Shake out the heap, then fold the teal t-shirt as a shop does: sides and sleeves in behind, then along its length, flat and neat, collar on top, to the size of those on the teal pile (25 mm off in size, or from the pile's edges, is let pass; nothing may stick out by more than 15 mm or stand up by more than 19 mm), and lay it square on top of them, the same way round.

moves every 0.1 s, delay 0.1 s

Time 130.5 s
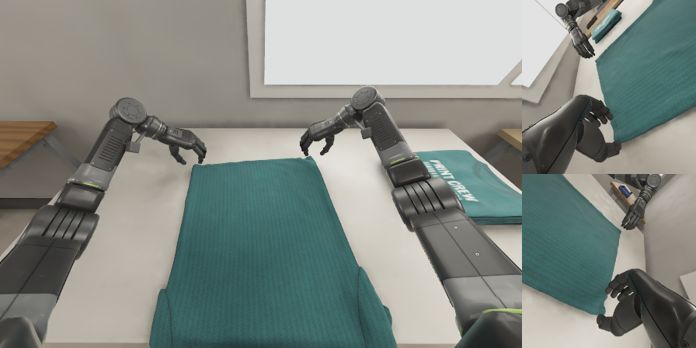C548 R550611379500599510400500504041t515519624i521575625m504574625r487575622l473577609e585579303 L440612369500599510402502483040t515481624i521426625m504426625r487425622l472423609e401585292 E500542

R499521498 L502520499
R499514498 L501513499
R500509499 L501509498
R500507499 L500507499
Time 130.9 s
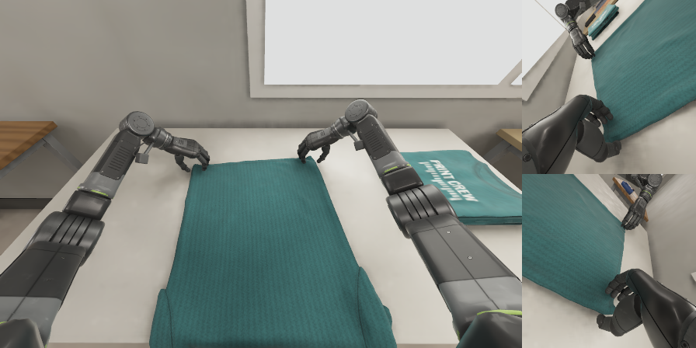C548 R550620379500599510400500504041t515519624i521575625m504574625r487575622l473577609e584583302 L441620369500599510402502483040t515481624i521426625m504426625r487425622l472423609e402589290 E500542

R500506499 L500505499
hold
L500502499
Ri501500500
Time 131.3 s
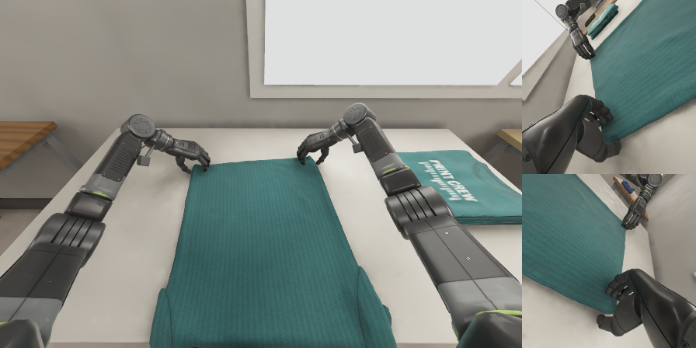C548 R550621380500599511400499504040t515519624i520574625m504574625r487575622l473577609e584584302 L441621370501599511402502483041t515481624i521426625m504426625r487425622l472423609e402590290 E500542

Lt500499500
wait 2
R500501499t500504500i500497500m500496500r500496500l500497500 L501502499t500495500i500504500m500504500r500505500l500505500
Rt500505500i500496500r500495500 Li500505500m500505500l500506500
R499501499m500496500r500495500l500496500 L502502499t500494500r500505500l500506500
Rt500504500i500496500m500496500r500495500l500496500 Lt500495500i500505500m500505500r500506500l500505500
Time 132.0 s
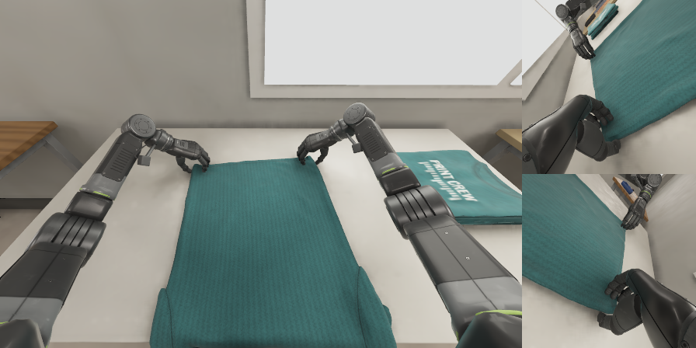C548 R549621380500599511400499504034t515523624i521572625m504571625r487571622l473574609e583584302 L441621370500599511402502483035t515479625i521428625m504429625r487429622l472428609e403590291 E500542

R499501499t499504500m500496500r500495500l500496500 L502502499t500495500i500505500m500505500r500506500l500505500
Ri500497500m500496500r500495500l500496500 L502502499t500495500i500505500r500506500l500505500
R500501499t500504500i500497500m500496500r500495500l500495500 Lt501494500i500505500m500505500r500506500l501505500
R500501499t500504500i500497500m500496500r500495500l500495500 L502501498t501494500i500505500m500505500r500506500l501505500
